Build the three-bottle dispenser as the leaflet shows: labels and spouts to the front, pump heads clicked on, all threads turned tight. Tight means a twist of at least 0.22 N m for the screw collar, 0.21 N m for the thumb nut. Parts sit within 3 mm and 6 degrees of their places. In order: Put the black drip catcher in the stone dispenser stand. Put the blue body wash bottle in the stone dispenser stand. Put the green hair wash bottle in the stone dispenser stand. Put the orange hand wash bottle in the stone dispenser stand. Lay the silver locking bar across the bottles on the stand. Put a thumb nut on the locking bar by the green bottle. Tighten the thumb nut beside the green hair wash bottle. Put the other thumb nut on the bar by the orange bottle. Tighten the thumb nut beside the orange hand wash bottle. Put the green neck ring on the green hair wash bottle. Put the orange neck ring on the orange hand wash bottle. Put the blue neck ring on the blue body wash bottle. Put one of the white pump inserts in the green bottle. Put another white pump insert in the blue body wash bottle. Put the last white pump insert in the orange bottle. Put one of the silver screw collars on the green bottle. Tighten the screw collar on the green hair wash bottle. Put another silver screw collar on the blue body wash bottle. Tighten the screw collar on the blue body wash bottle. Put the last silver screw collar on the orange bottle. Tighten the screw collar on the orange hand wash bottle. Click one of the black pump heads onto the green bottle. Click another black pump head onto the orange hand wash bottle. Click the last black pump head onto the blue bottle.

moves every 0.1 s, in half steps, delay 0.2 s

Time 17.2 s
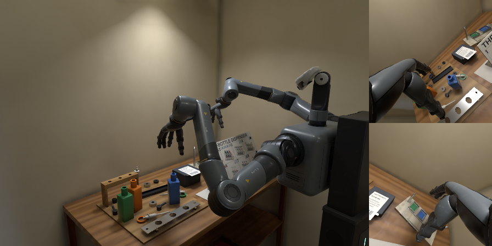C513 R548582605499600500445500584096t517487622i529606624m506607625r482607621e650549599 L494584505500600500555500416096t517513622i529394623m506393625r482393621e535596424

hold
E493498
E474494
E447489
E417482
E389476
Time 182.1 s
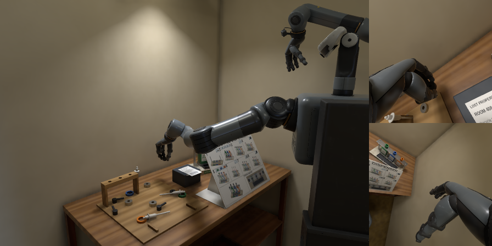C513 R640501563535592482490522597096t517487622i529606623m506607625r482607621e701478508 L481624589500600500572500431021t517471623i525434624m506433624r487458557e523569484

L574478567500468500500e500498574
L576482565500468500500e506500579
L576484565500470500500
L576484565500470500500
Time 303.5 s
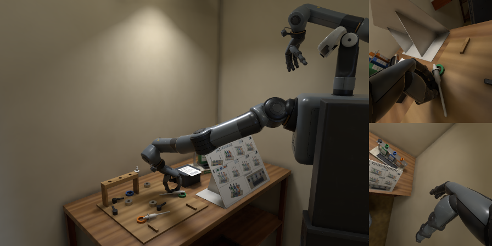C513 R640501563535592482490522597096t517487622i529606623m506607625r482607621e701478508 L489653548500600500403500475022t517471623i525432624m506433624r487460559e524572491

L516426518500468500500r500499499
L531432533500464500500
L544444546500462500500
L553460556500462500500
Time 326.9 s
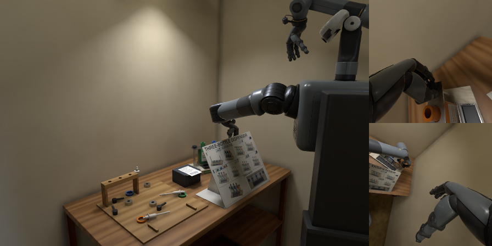C513 R641488563535592483490522597096t517487622i529606623m506607625r482607621e701466508 L584620649499600500424500435021t517472623i525434625m506435624r487458557e547555549

hold
hold
Lt501486496i500506498m500506498r500499500
Lt500495499i500502499m500502499
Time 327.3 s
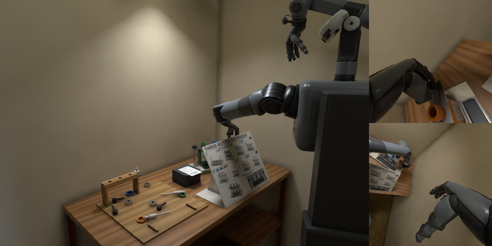C513 R640488563535592482490522597096t517487622i529606623m506607625r482607621e701466508 L584620649500600501414500449021t517472623i525435625m506435624r487458557e552556553

L503504498498498501500t500501500i500499500m500499500r500501500
L502504499498494501500t500501500i500499500m500499500r500501500
L500502500500472500500t501501500i500498500m500498500
L500502500500448500500t501501500i500497500m500498500
L498500501500436500500t501503500i500495500m500496500
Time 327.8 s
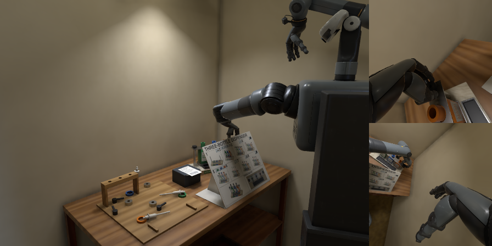C513 R640488563535592482490522597096t517487622i529606623m506607625r482607621e701466508 L584621649500600500415500447024t516474624i525434624m506434624r487458557e552556553

L498498501503434501500i500497500
L501498502503430501500r500501502
L504498502502426499500r500501505
L503498501502418499500r500501507
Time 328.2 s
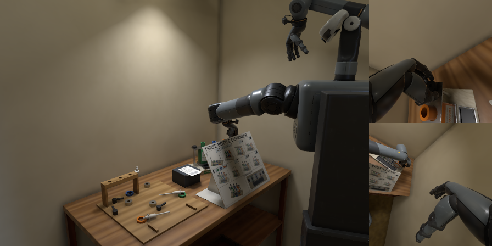C513 R640488563535592482490522597096t517487622i529606623m506607625r482607621e701466508 L583621649499600499446499416031t517477624i526429624m506430624r487458557e544555547

L503500501503410501500
L501498502503404501500r500500504
L500498500503402501500r500500503e550534525
L500498500503400501500
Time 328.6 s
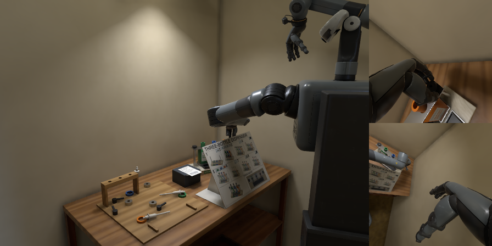C513 R640488563535592482490522597096t517487622i529606623m506607625r482607621e701466508 L584621649500600499503499400032t517477624i526429624m506429624r487460564e545560545

L500498500501400502500
L500498500498400501500
L502498499498408501500e595500548
L503498498499442503500
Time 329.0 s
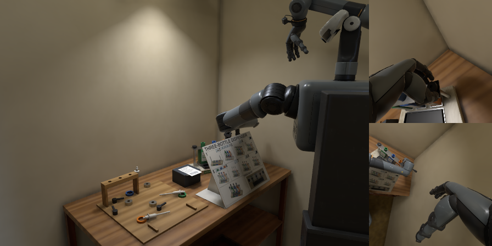C513 R640488563535592482490522597096t517487622i529606623m506607625r482607621e701466508 L584621650501600501570500429032t517477624i526429624m506429624r487460566e558567551

L502498496499476503500
hold
L499500498
hold
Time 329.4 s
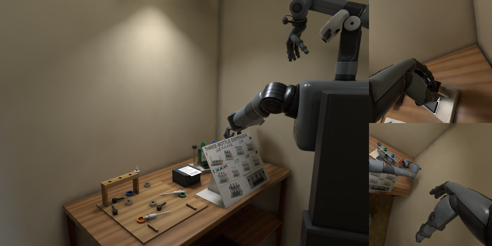C513 R641488563535592482490522597096t517487622i529606623m506607625r482607621e701466508 L584620650500600500594500467032t517478624i526429624m506429624r487460566e572567558

Lt500498500i500501500m500502500
Lt500495500i500504500m500504500
Lm500504500
Lt500495500i500504500m500504500
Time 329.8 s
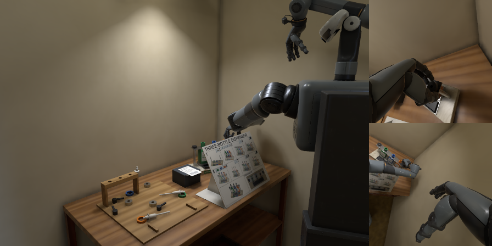C513 R640488563535592482490522597096t517487622i529606623m506607625r482607621e701466508 L584620650500600500595500467032t517477624i526429624m506430624r487460566e572567558

Lt500501500i500504500m500505500
Li500504500m500499500
Lt500496499i500501500m500501499
Lt500488497i500502499m500504498r500500498
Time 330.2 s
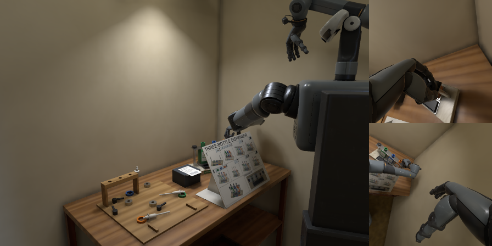C513 R640488563535592482490522597096t517487622i529606623m506607625r482607621e701466508 L584620650500600500594500467024t517474624i525434625m506434625r487460566e572567558

Lt501484496i500504498m500506498r500500497
Lt501488498i500504499
L499498498500504500500t501488497i500505499m500506498r500500497
L498500501500538500500r500500497
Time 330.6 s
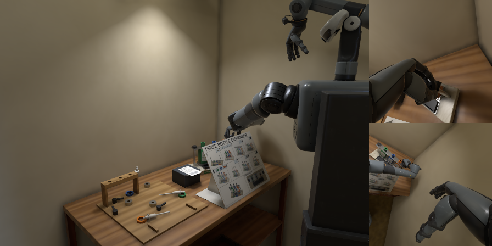C513 R641488563535592482490522597096t517487622i529606623m506607625r482607621e701466508 L584621650500600500594500467022t517472623i525434624m506434624r487460564e572567558

L497500502499576498500t501488497i500506499m500507498r500500497
L498500501499594498500t501486497r500500497
L497502502500600500500t501484495i500506498m500507497e411476458
L497502502500600500500t501482495i500507498m500508497r500499497
